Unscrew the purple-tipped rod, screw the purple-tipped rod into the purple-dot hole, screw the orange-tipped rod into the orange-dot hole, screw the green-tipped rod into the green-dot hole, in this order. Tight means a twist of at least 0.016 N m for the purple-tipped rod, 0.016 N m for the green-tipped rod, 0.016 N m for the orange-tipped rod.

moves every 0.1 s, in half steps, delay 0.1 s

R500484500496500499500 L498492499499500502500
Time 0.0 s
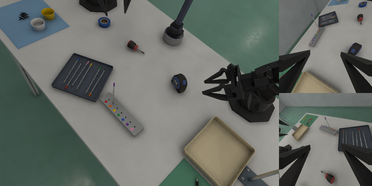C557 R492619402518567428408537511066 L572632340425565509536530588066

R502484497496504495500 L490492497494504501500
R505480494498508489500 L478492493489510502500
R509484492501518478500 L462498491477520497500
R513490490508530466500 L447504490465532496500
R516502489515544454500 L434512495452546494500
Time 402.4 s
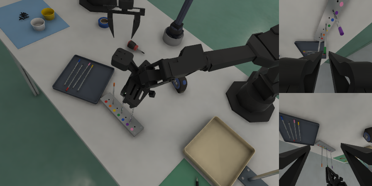C557 R500640396503586450600499503066 L504640334450586510481501402013

L500476500501386508500
L498488499499388504500
L495502496497386500500
L496512495497380498500
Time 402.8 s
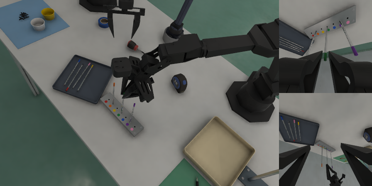C557 R500640396503586450600499503066 L505643333454587480545503411013

L498520493496374495500
L502506491494372498500
L505488494493376500500
L506466495494398505500
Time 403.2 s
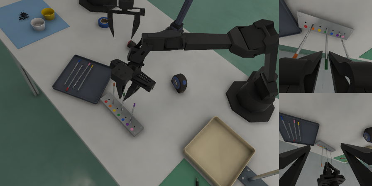C557 R500640396503586450600499503066 L505647332481588456592501461013

L508452496495424506500
L507454498497454508500
L503464500
hold
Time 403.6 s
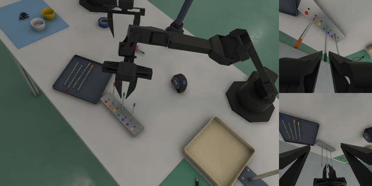C557 R500640396503586450600499503066 L506643332495587450600502494013

hold
L497466498498516509487
L496452495499536512500
L495442496498570513500
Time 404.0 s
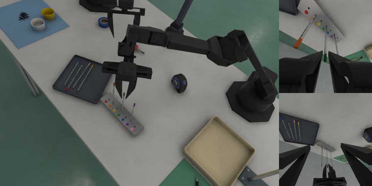C557 R500640396503586450600499503066 L506646332494587450599500488004

L494428498498596516500
L494428501496616515500
L496428502495622516500
L498428503494624518500
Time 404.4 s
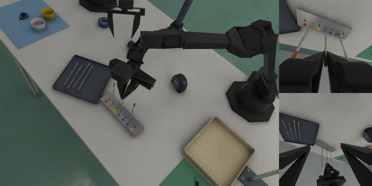C557 R500640396503586450600499503066 L505646332472587460582500443003

L498430503494622518500
L497444500496618515500
L496458499497614510500
L497460500498614509500
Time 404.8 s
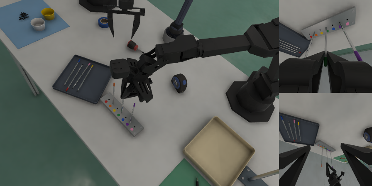C557 R500640396503586450600499503066 L504646334452587491518500402003

L499460502500616510500
L499462502500620510500
L499462502501622508500
L500460503501622508500
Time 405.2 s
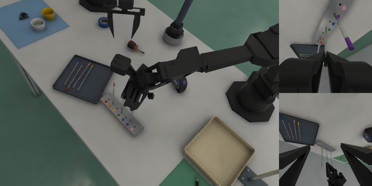C557 R500640396503586450600499503066 L504646335456587522453499412003

L502458501501618508500
L503458500501600508500
L504458498501578508500
L504458495501548508500
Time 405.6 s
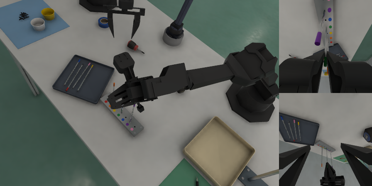C557 R500640396503586450600499503066 L505646336476587544412500452003

hold
hold
L500424497496488515510
L497394498496470519509
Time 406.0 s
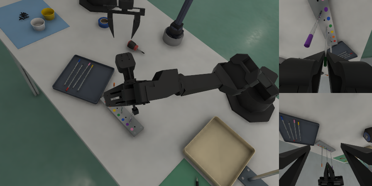C557 R500640396503586450600499503066 L505646336481586547407500462003

L496384499496438522500
L496392499496410522500
L498424499500384517500
L501452498503372512500
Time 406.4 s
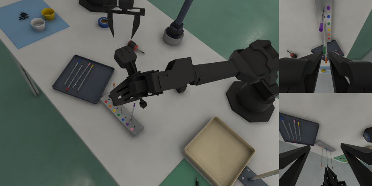C557 R500640396503586450600499503066 L504638335464586536426497433012

L502470497504370511500
L502476497504374511500
L500476497503382510500
L497476498501388508500
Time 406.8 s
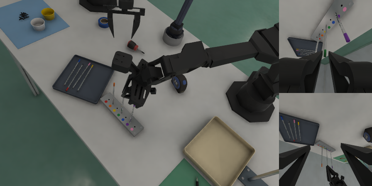C557 R500640396503586450600499503066 L504641334449586506490501400012

L494488495499388504500
L492502494497386500500
L493512492497380498500
L496520492496374495500
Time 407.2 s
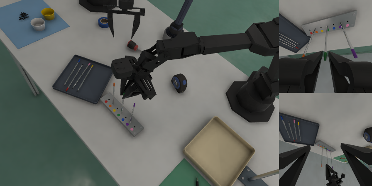C557 R500640396503586450600499503066 L504644333456587476553503415012

L502504494495372496500
L506488495493376500500
L508468499495398504500
L509454502497424508500
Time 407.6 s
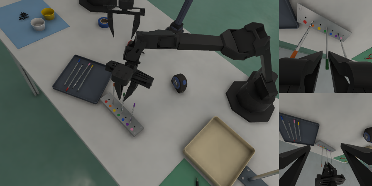C557 R500640396503586450600499503066 L505647332487587453597500475012

L506454502497456508500
L503464500497478508500
L500474500
hold
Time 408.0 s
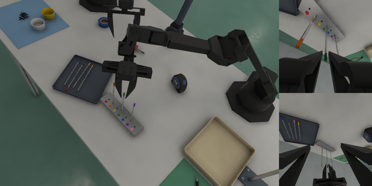C557 R500640396503586450600499503066 L506643332495587450600502494012

L497478500499500504487
L498466499500516507500
L500454497500536510500
L498446499499568512500
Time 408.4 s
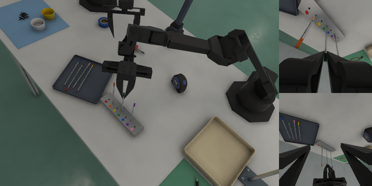C557 R500640396503586450600499503066 L506643332492586450599501487004

L498446499499596512500
L497446500496614512500
L496446502495622514500
L498446503495622514500
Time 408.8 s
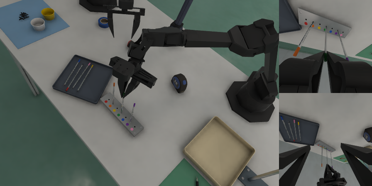C557 R500640396503586450600499503066 L505643333467587462576501435004

L498448503495622514500
L496462502497618510500
L493476502498614509500
L494478501500614507500
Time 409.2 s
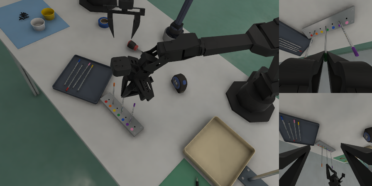C557 R500640396503586450600499503066 L504643334451586490518499402004

L496480502500616507500
L496480502501620506500
L498478503501622506500
L499478504501622506500
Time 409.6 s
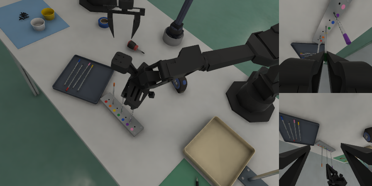C557 R500640396503586450600499503066 L504644335455587523453499412004

L500476503501618506500
L503478502501600506500
L506478499500578507500
L504478498500548507500
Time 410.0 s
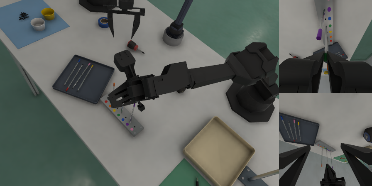C557 R500640396503586450600499503066 L505644336473586543415499448004

hold
hold
L501440498497490510510
L500408500495470516509
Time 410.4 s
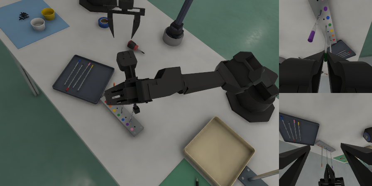C557 R500640396503586450600499503066 L505644336479586546408498461004

L498400499497434518500
L497400498498404519500
L497428498501378516500
L498456496503366512500
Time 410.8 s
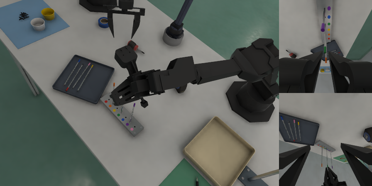C557 R500640396503586450600499503066 L505638335460586532435498424013

L501472496504366511500
L500478497504372511500
L497486498502380507500
L493492500501390506500
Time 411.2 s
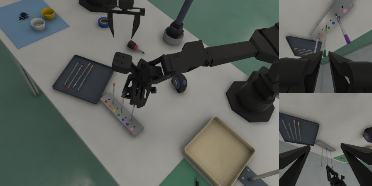C557 R500640396503586450600499503066 L504642334449586504495501400013

L493482500498412506500
L494476501497434508500
L496478499495462506500
hold
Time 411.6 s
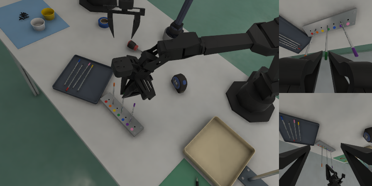C557 R500640396503586450600499503066 L504642334453586479545503411013

hold
L498468499498510506487
L501456498497528508500
L501454498497558508500
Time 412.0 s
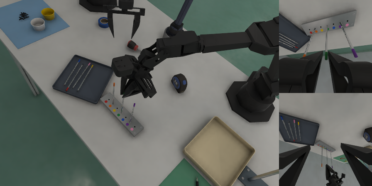C557 R500640396503586450600499503066 L504643333453586479543501410004

L499456502496586509500
L498470503498606506500
L496484502499616504500
L495486504500622503500
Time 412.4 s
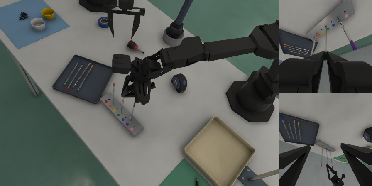C557 R500640396503586450600499503066 L504643334449586500499499400004

L495486504500626503500
L499486504502628504500
L502484504501626506500
L504484501501608506500
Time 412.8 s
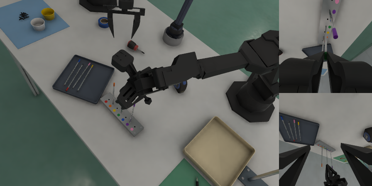C557 R500640396503586450600499503066 L505643335465587535428499430004

L506486499501582506500
L504486498501550506500
hold
L501486496499512504500
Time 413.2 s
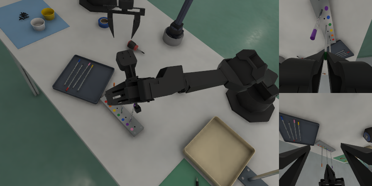C557 R500640396503586450600499503066 L505643336478586546409498459003

hold
hold
L503446500497488508510
L504414501495470514509
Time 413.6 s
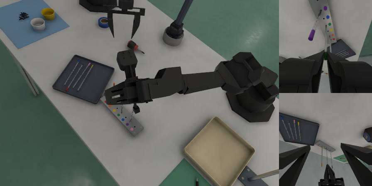C557 R500640396503586450600499503066 L505643336479586547408499461005

L503404500495436516500
L497398500496408519500
L497426498500382517500
L498456496503370512500
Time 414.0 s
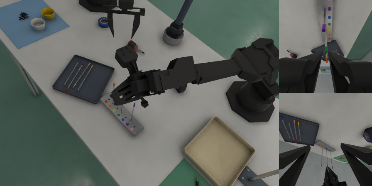C557 R500640396503586450600499503066 L505638335460586533433498426013

L499472494504368511500
L498476496503374510500
L498472496502382511500
L497468498500394510500
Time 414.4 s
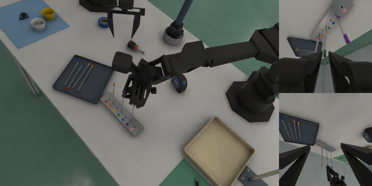C557 R500640396503586450600499503066 L505642334450586501501502400013

L496474499498414509500
L493482502497438508500
L493484502495464506500
hold
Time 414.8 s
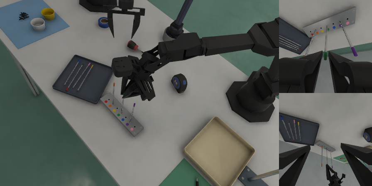C557 R500640396503586450600499503066 L504642334452586482539502408013

hold
L493484500498498503500
hold
hold
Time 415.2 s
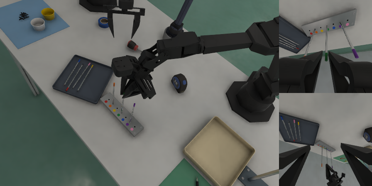C557 R500640396503586450600499503066 L504643334453586478543501410013

L498466499498516506487
L501454498498534509500
L497464498498562506500
L492476504499586504500
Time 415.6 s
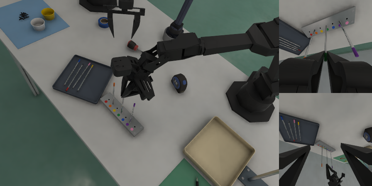C557 R500640396503586450600499503066 L504643333452586483533500406004

L494480505499604504500
L494482505499614504500
L496480505501618506500
L498480503502622504500
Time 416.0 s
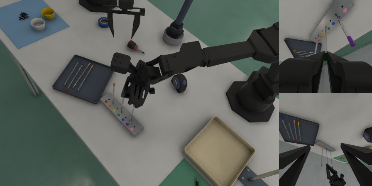C557 R500640396503586450600499503066 L504643335451587510477498403003

L500480503502622504500
L500478503501618506500
L504480501501600506500
L504480498501576506500
